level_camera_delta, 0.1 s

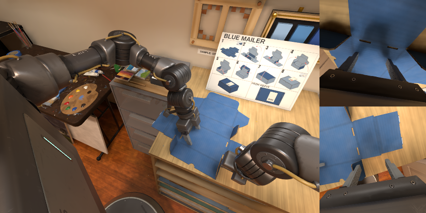R 243 554 175, 14 97 22, 85 0 -52, 70. L 130 586 340, 33 92 -20, 52 0 85, 80. Base. Camera 584, -2 76 65, 100 3 0

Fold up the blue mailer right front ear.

R469516519500500500501 L499509500500500501501 B500500500
